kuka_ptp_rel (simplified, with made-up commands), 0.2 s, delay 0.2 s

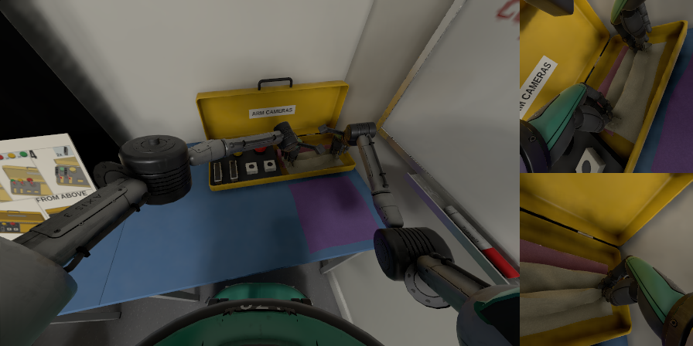R joints 36 13 -4 71 4 -64 15, 643 -308 794, 1 0 -100, 97 -25 1, 0, tips 12 45 122, 23 48 125, 3 55 125, -13 47 121, -28 49 109. L joints 77 -4 -96 48 52 -44 44, 601 -130 795, 0 1 -100, -91 42 0, 0, tips 18 -46 122, 22 -59 125, 3 -47 126, -13 -47 122, -27 -49 110. Torso joints 266. Base. Head 0 46. Camera 123 0 1313, 62 0 -79, 0 -100 0

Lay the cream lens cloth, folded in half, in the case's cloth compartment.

R: PTP_REL {A1 0.43, A2 -0.07, A3 -0.06, A4 -0.66, A5 -0.03, A6 0.26, A7 -0.03}
L: PTP_REL {A1 -0.33, A2 -0.14, A3 0.88, A4 -0.37, A5 -0.44, A6 -0.19, A7 -0.61}
